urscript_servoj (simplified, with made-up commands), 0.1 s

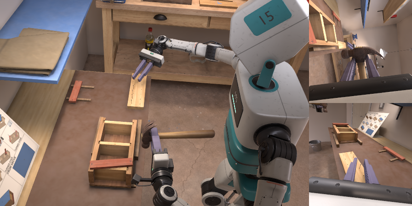R joints 36 60 -29 46 -45 84 -97, 536 -434 927, 45 82 -34, 88 -48 -1, 24. L joints 17 55 -19 113 138 -50 18, 431 102 1086, 19 -98 0, 0 0 100, 31. Torso joints 371. Base. Camera 440 934 1974, 0 -75 -66, -100 -5 6
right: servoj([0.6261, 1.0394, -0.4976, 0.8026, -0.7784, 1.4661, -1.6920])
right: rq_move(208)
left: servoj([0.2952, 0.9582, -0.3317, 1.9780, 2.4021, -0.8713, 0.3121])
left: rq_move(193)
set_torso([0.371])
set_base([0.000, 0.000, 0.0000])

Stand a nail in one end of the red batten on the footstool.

right: servoj([0.6322, 1.0091, -0.5053, 0.7491, -0.7913, 1.4785, -1.7349])
right: rq_move(207)
left: servoj([0.2927, 0.9585, -0.3290, 1.9803, 2.4053, -0.8703, 0.3103])
left: rq_move(252)
set_base([0.000, 0.000, -0.0005])
